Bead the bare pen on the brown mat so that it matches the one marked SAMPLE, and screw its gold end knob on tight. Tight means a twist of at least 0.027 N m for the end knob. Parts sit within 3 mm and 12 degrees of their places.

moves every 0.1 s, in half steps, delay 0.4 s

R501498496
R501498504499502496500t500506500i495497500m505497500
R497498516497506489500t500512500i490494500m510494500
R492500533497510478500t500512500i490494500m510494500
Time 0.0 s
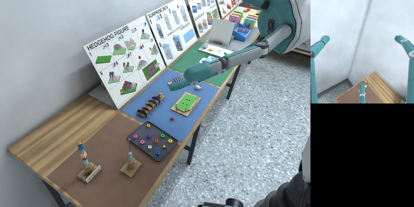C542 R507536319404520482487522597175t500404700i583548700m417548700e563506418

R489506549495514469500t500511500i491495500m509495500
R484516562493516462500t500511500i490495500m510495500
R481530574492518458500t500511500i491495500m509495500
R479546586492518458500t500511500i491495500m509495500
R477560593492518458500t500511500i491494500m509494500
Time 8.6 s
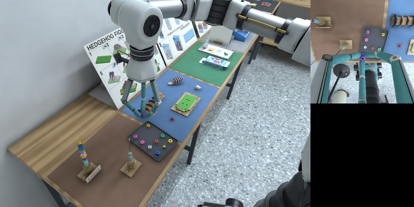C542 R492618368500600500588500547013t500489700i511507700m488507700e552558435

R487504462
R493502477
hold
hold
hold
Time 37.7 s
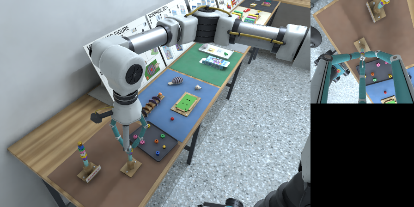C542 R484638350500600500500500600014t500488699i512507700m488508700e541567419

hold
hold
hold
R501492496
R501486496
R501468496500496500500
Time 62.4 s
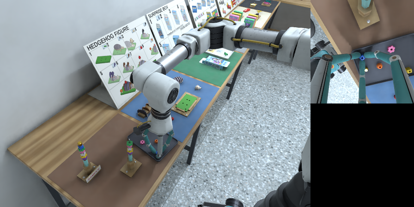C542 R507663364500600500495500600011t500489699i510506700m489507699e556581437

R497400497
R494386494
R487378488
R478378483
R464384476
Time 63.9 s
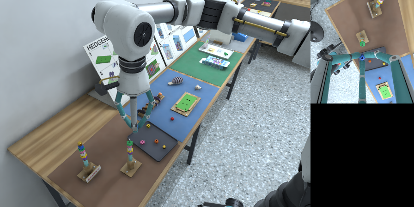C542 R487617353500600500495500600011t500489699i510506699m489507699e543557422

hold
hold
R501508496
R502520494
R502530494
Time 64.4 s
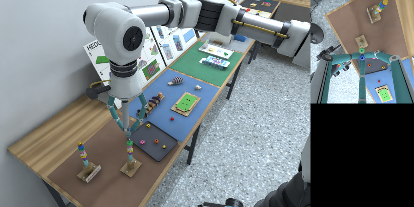C542 R484618351500600500495500600011t500489699i510506699m489507699e541557418

R501530496
R501526498
R501522498
R501522498
R501524496
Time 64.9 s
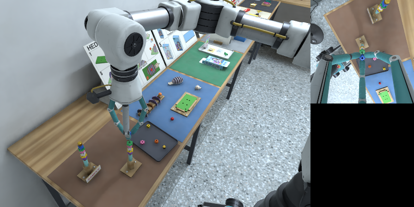C542 R484622351500600500495500600011t500489699i510506699m489507699e541559419

R503522497
R503518499
R501510498
hold
hold
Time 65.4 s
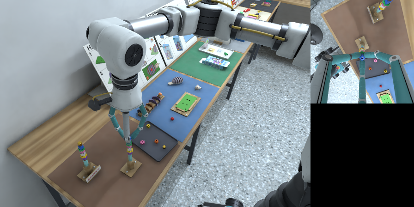C542 R484627351500600500495500600011t500489699i510506699m489507699e541562419

hold
hold
Rt500501500i498499500m502499500
Rt500499500i500500501m500500501
Ri501501500m499500500
Rt500498499i502501499m499501499
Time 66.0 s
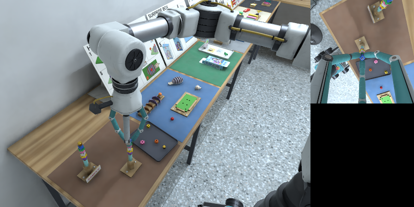C542 R484629351500600500495500600011t500489699i510506699m489507699e541563419

Rt500498500i502501499m498501499
Rt500497500i503502500m497502500
Rt500496500i504502500
hold
Rt500498500
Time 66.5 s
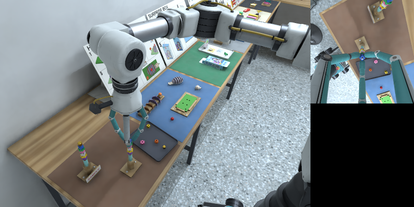C542 R484629351500600500495500600015t500486699i511507699m487508699e541563419

hold
hold
hold
R503494499
R503488499
R503474499
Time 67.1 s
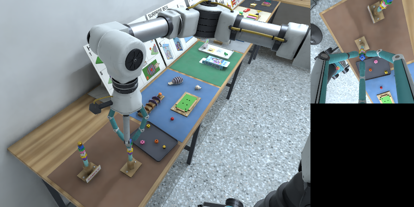C542 R484629351500600500495500600023t500482699i515509699m485509699e541563419

R506460500
R522454511
R546458527
R570476543500498500500
R585502556
R590530560501498498500
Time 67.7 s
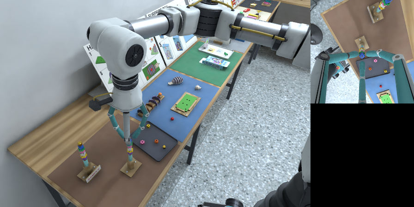C542 R484626351499600500495500600023t500482699i515509699m485509699e541561419

R585556556501498498500
R573576546501498498500
R560592536501498498500
R545602525501498498500e539550535
R531608516501498498500e530550524
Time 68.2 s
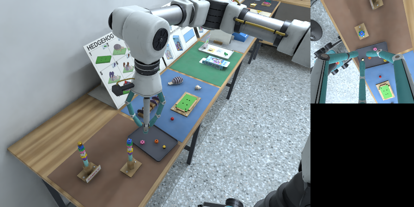C542 R498623360499600500494500600023t500482699i515509699m485509699e550560432

R520600510
R511588504500498500500
R506570500500496500500
R503550499
R503532499
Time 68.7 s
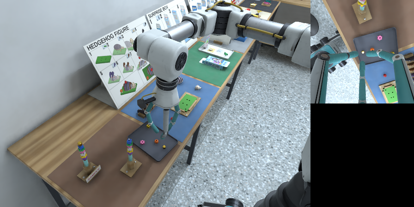C542 R510642368499600500493500600023t500482699i515509699m485509699e560570442

hold
hold
hold
hold
R505498506500506500500
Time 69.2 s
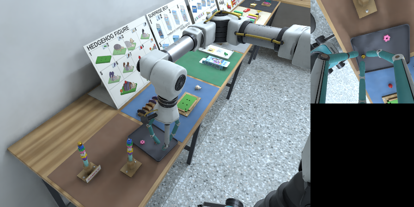C542 R512657369500600500491500600023t500482699i515509699m485509699e562578442

R509500511500510500500
R509506511
R505514506
R502522501
R501524498
R501520498
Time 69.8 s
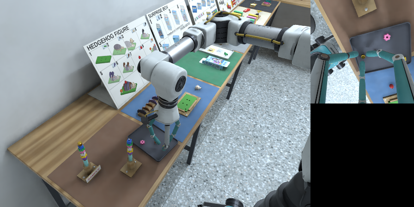C542 R512658370500600500493500600023t500482699i515509699m485509699e563578443

R501516498
hold
hold
Rm499500500
hold
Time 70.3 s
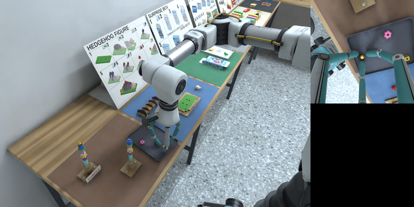C542 R513663371500600500495500600023t500482699i515509699m485509699e564581444

hold
Rt500504500i496498500m504498500
hold
Rt500504500i496498500m504498500
Rt500504500i496498500m504498500
Rt500504500i496498500m504498500
Rt500504500i496498500m504498500
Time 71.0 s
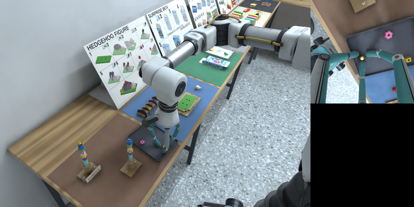C542 R513664371500600500495500600018t500485699i513508699m487508699e564581444

R501500496t500501500i499499500m501499500
Rt500503499i495497498m505497498
R501498496
R501492498
R501480498
R501466498
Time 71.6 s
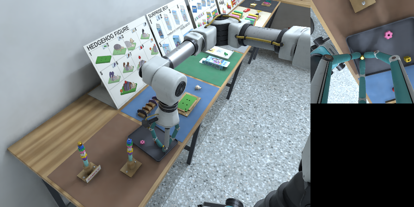C542 R513664371500600500495500600010t500489700i509506700m490506700e564581444

R501448496500496500500
R501432496500488500500
R497414495502476501500
R496398492500466500500
R489388488501460498500
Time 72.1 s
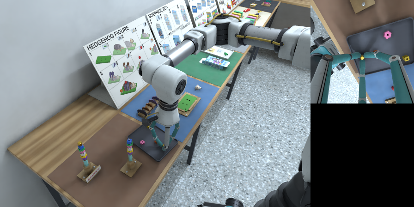C542 R513660371500600500495500600009t500489699i509506699m491506699e564579444

R482384484501456498500
R472388476503456499500
R460394468502454501500
R444406457500454500500
R431422447500454500500
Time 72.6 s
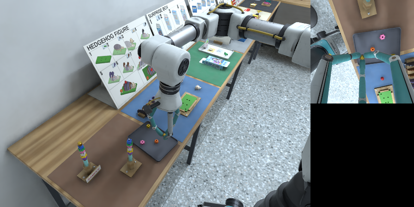C542 R512643371500600500478500597009t500489699i509506699m491506699e562571444

R423442440500456500500
R421462439500456500500
R426480443500456500500
R435494452500456500500
R449500461501458503500
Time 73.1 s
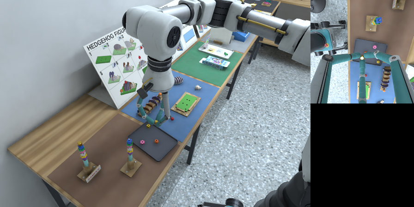C542 R502622364500600500446500584009t500489699i509506699m491506699e553560435

R463504471501466503500
R477504480501476503500
R489502488499486502500
hold
R501498498
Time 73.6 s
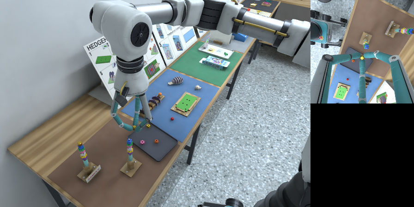C542 R487617353501600500422501562009t500489699i509506699m491506699e542557421

hold
hold
R501510496
R503520497
R503530497
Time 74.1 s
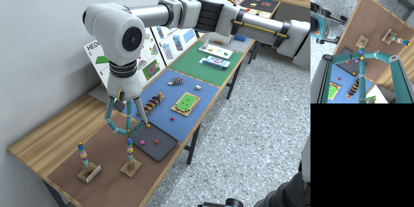C542 R484618351500600500415500553009t500489699i509506699m491506699e541557418

R503528499
R501522498
R501516498
hold
R501506496
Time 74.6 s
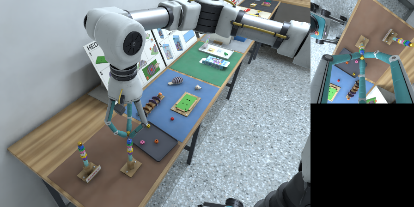C542 R484621351500600500415500553009t500489699i509506699m491506699e541559418

R501504496m504496498
R501506496500506500500
R501504498500534500500
R503502499500570500500
R503500499500604500500
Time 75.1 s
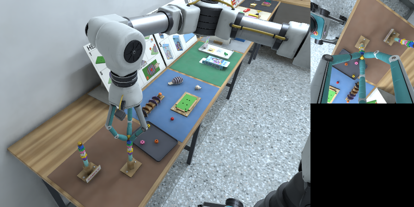C542 R484624351500600500415500553009t500489699i509506699m491506699e541561418

R501500498500624500500
R501500498500632500500e500494500
R501500498500636500500
R501500496500636500500
R501500498500638500500
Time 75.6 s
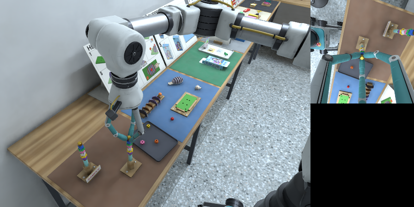C542 R484625351500600500444500583009t500489699i509505699m491505699e541561419

R501500498500638500500
R501500498500638500500
R501500496502638501500
R501500496502636501500t500504498i497498499m504498499
R501500496500636500500
